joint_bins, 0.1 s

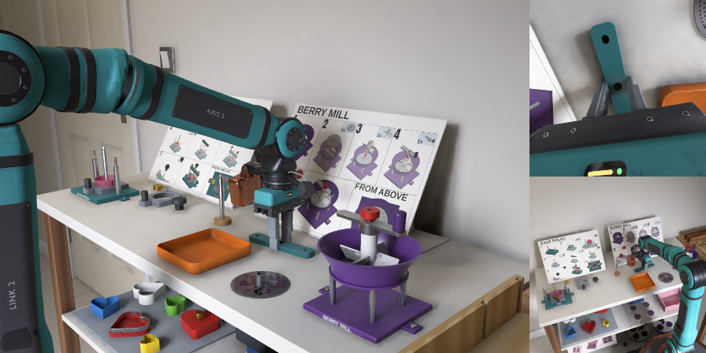R joints -4 -2 113 0 69 -96, 614 41 15, 0 0 -100, -98 -19 0, 29. Camera -79 -794 444, 60 76 -26, 78 -62 -2

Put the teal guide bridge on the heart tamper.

128 126 124 128 133 128 45
